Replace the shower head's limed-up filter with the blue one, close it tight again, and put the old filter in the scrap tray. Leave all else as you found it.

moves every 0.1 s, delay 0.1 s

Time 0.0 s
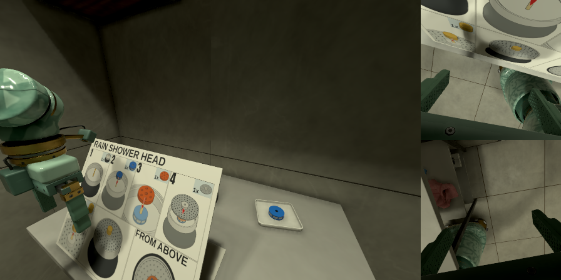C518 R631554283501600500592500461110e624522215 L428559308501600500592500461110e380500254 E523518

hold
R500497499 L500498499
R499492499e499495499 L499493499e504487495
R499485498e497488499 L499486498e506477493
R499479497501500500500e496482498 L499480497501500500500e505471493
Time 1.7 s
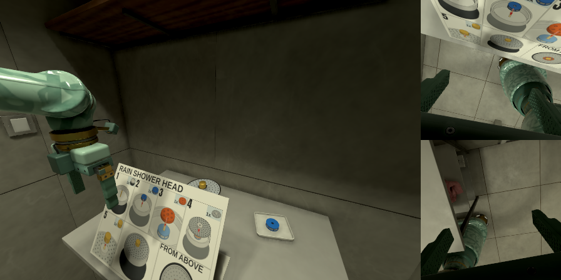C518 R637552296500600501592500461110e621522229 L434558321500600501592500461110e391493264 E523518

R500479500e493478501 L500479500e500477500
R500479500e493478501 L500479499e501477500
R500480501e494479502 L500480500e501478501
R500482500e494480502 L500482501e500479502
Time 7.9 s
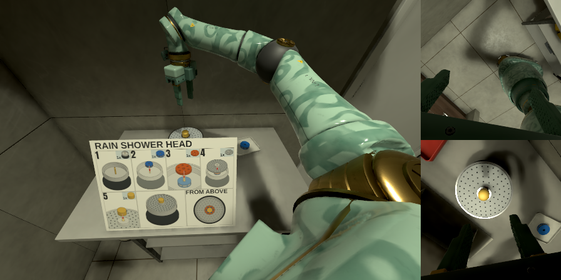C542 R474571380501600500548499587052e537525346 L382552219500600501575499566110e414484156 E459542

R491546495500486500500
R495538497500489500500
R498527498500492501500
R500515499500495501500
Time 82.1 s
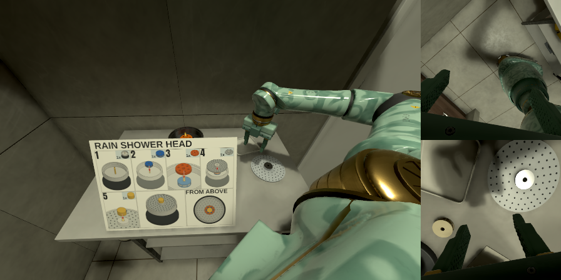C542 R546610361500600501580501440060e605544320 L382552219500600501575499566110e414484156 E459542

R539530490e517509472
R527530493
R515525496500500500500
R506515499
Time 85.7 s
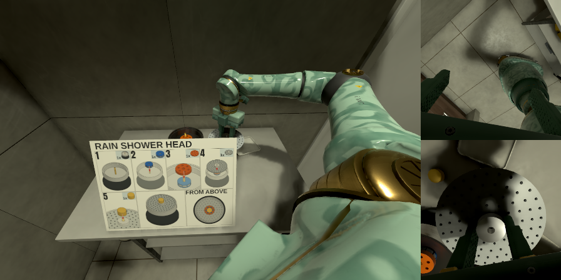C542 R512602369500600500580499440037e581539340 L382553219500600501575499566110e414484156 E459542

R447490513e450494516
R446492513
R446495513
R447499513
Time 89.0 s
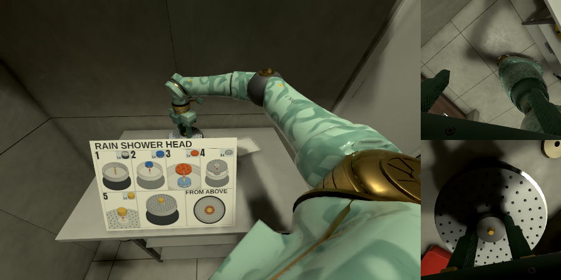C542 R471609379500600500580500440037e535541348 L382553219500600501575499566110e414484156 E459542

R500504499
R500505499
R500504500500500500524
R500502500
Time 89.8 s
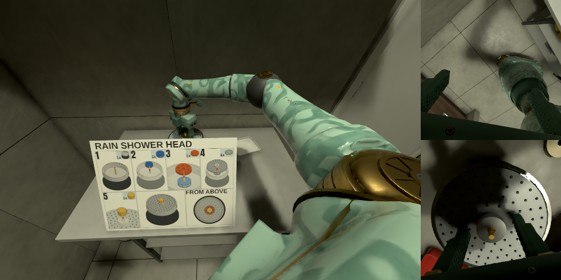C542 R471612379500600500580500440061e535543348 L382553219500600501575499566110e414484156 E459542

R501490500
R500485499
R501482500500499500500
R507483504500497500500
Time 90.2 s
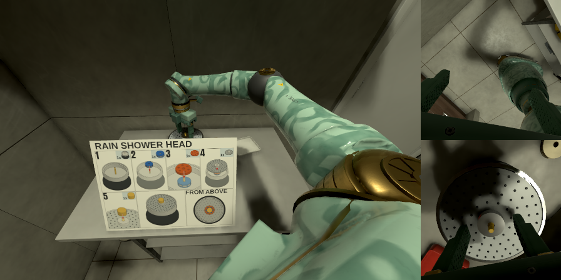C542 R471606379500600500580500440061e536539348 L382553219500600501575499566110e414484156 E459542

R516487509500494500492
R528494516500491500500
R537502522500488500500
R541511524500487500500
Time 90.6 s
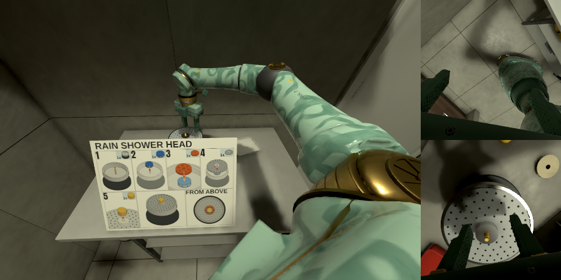C542 R481603385500600500587500451053e543538348 L382553219500600501575499566110e414484156 E459542

R541516524500487500500
R540521524500487500500
R537525523500486500500
R533530520500486500500
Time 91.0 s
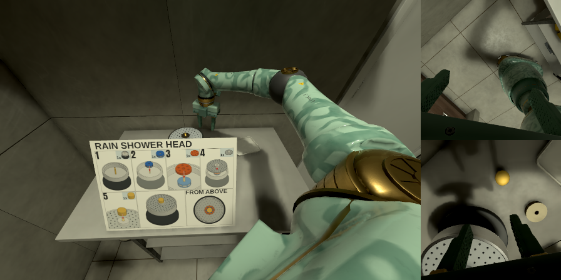C542 R496611394500600500594500466053e550540348 L382553219500600501575499566110e414484156 E459542

R527533516500487500500
R518531511500490500500
R509525505500493500500
R503513502
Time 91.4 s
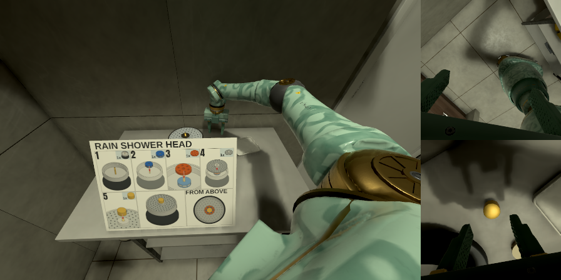C542 R507625400500600499599500484053e551548348 L382553219500600501575499566110e414484156 E459542

R501504500501499500500
hold
hold
R500509500
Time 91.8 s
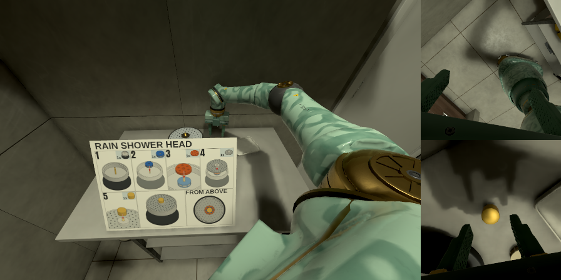C542 R507626400500600500599500485053e552549348 L382553219500600501575499566110e414484156 E459542

R500518500
R500522499
R500521500
R500515500
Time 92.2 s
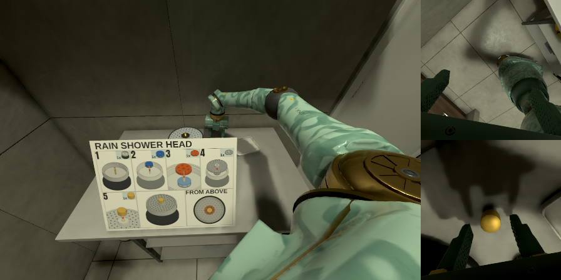C542 R507635400500600500599500485053e549554347 L382553219500600501575499566110e414484156 E459542

R500509500
hold
hold
hold
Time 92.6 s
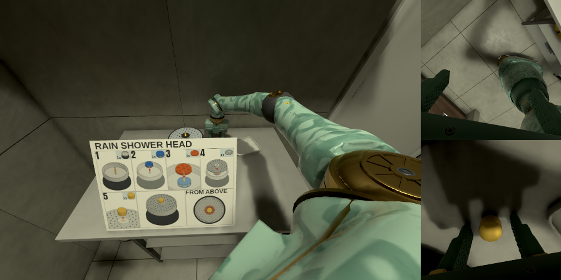C542 R507638400500600500599500485053e548555347 L382553219500600501575499566110e414484156 E459542

R500499500500500500463
hold
hold
R500500499
R500497499
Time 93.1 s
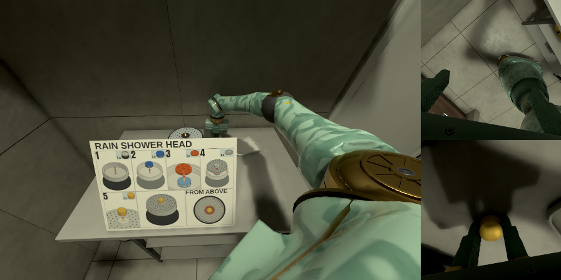C542 R507637400500600500599500485029e548555347 L382553219500600501575499566110e414484156 E459542

R500491499
R499481499500498500500
R498471498500494500500
R493461495500490500500
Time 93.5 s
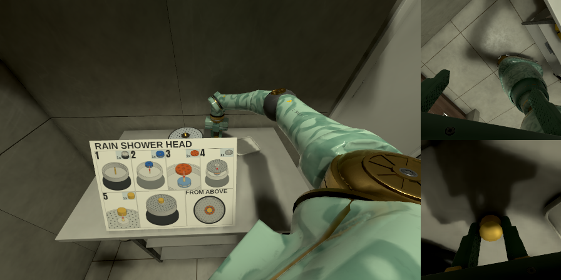C542 R507634400500600500599500486029e549553347 L382553219500600501575499566110e414484156 E459542

R485454490500487500500
R476452485500486500500
R470455481500485500500
R464462477499485499500
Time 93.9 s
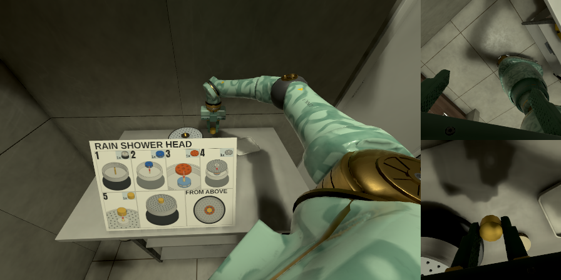C542 R500616397500600501600500504029e552543348 L382553219500600501575499566110e414484156 E459542

R459468475499485499500
R456475474500485500500
R455481472500486501500
R461492476500488500500
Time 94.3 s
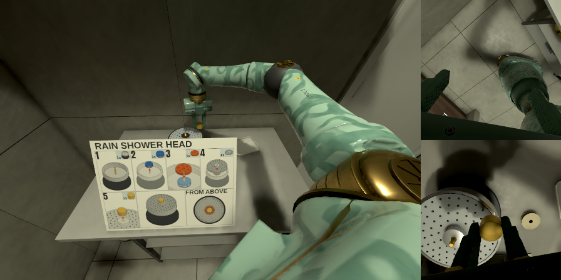C542 R484602387500600500597500526029e544536348 L382553219500600501575499566110e414484156 E459542

R472504483500490500500
R484509490500493500500
R494505496
hold
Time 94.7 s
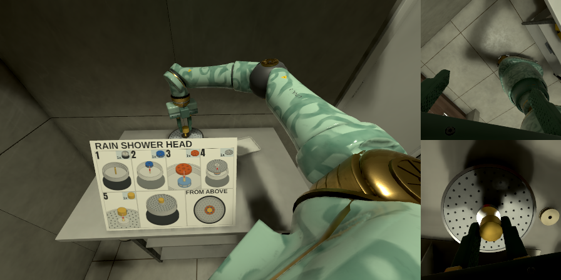C542 R471602379500600500592499540029e535536347 L382553219500600501575499566110e414484156 E459542

hold
hold
R501501500
R501502501
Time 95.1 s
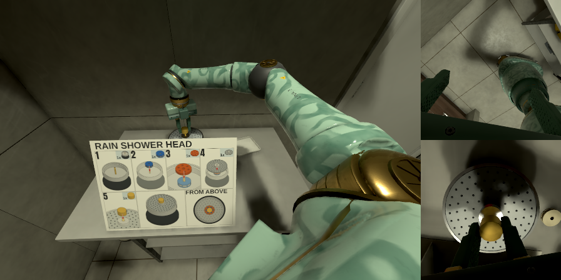C542 R470602379500600500592500540029e535536347 L382553219500600501575499566110e414484156 E459542

R500504501
R500505500
R500506499
R500507500500500501500
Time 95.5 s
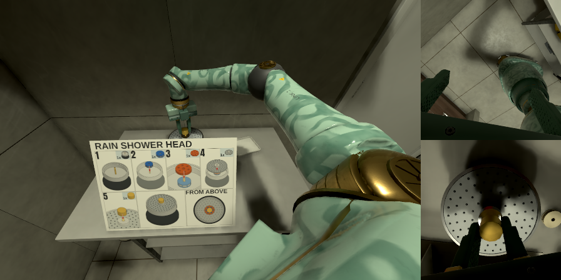C542 R470604379500600500592500540029e535537347 L382553219500600501575499566110e414484156 E459542

R500508500
R500506500
R500503500
hold
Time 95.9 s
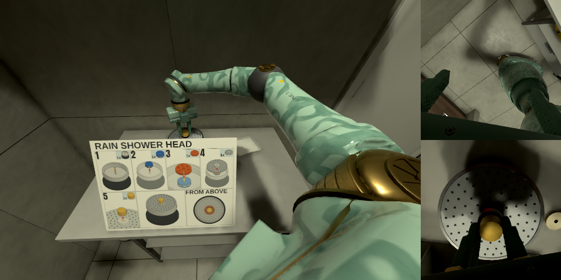C542 R470607379500600500592500540029e535538348 L382553219500600501575499566110e414484156 E459542

hold
R500503501500522500500
R500503501500544500500
R500503501500553500500
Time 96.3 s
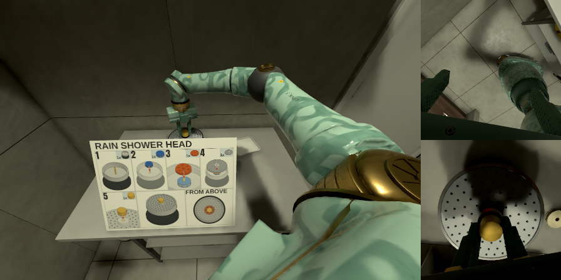C542 R470607379500600500598500520029e535539348 L382553219500600501575499566110e414484156 E459542

R500503501500554500500
R500503500500554499500
R500502500500555499500
R500502500500555500500
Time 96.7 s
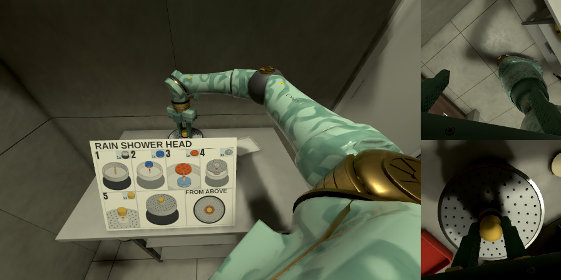C542 R471607379500600500588500453029e535540348 L382553219500600501575499566110e414484156 E459542

R500502500501555500500
R500502500500555499500
R500502500500554500500
R500502500500554500500
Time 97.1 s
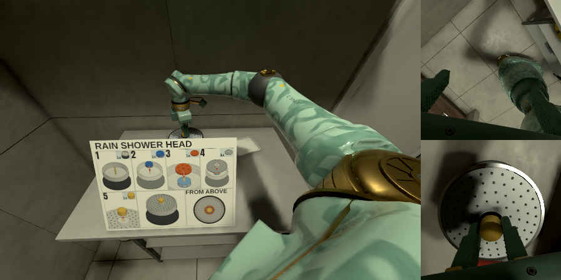C542 R471607379500600500528500404029e536542348 L382553219500600501575499566110e414484156 E459542

R500502500500554500500
R499502500500554499500
R499502500500554499500
R499502500501555500500
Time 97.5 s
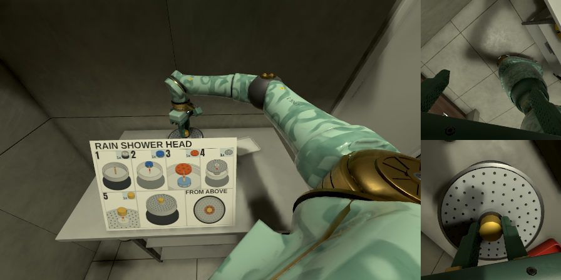C542 R471607379500600500443500418029e536544348 L382553219500600501575499566110e414484156 E459542

R499502500501554500500
R499502500500554500500
R499502500500555500500
R499502501500555499500
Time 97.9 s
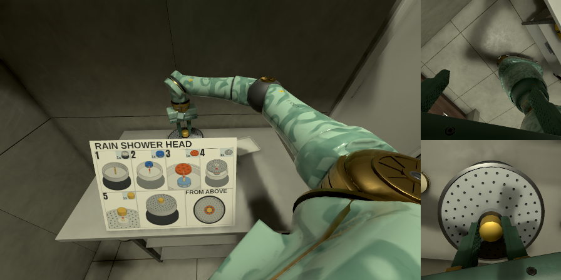C542 R471607378500600500401500483029e536547348 L382553219500600501575499566110e414484156 E459542

R499502501500554499500
R499502501501554500500
R499502501501554500500
R499502501500554500500
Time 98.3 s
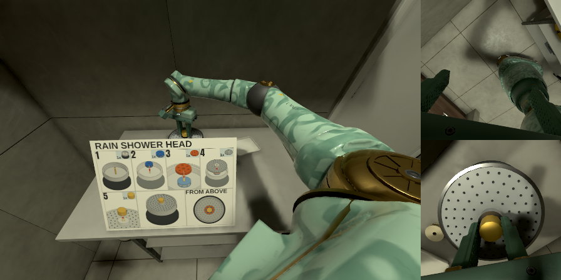C542 R471607379500600500413500550029e536549348 L382553219500600501575499566110e414484156 E459542

R499502501500555500500
R499502501500554500500
R499502501500554500500
R499502501500555500500e498514498
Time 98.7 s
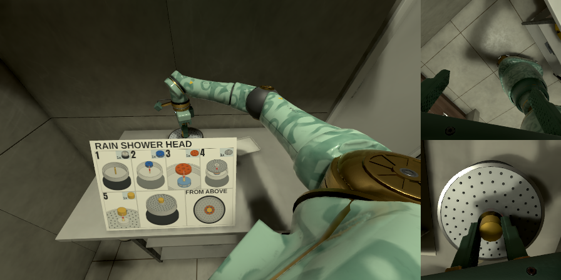C542 R471607379500600500484500599029e536553347 L382553219500600501575499566110e414484156 E459542

R499502501500555500500
R499502501500554500500
R499502501500550500500
R499502501500533500500
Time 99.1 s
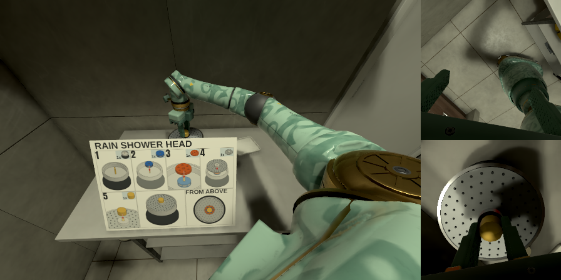C542 R471607379500600500551500586029e535556346 L382552219500600501575499566110e414484156 E459542

hold
hold
hold
R499502501500500500515
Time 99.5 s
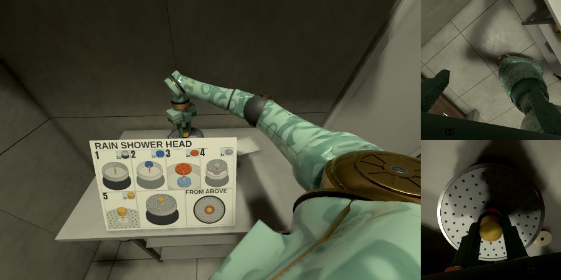C542 R471607379500600500573500568029e535557346 L382552219500600501575499566110e414484156 E459542

hold
hold
hold
R501499499500488500500
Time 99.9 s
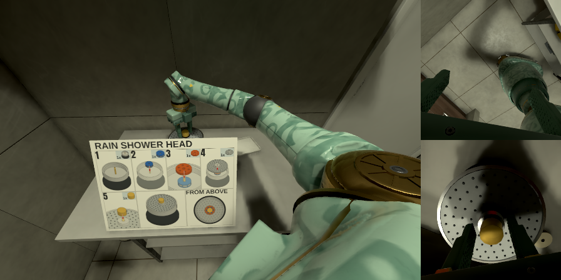C542 R471608379500600500573500568044e535558346 L382552219500600501575499566110e414484156 E459542

R500499499500468500500
R500499500500453500500
R500499500500448500500
R501499499500447501500
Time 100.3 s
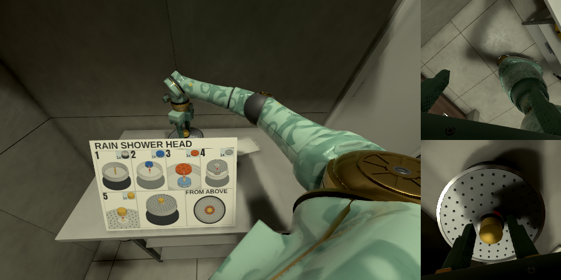C542 R470608379500600500532500595044e535556346 L382552219500600501575499566110e414484156 E459542

R501499500500446501500
R501500500500446500500
R501499500500447500500
R501499499500448500500
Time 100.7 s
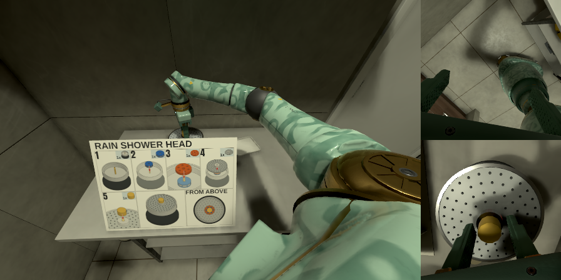C542 R471608379500600500455500589044e536552347 L382552219500600501575499566110e414484156 E459542

R501499499500447500500
R500500500500447500500
R500499500500446500500
R500499500500446500500
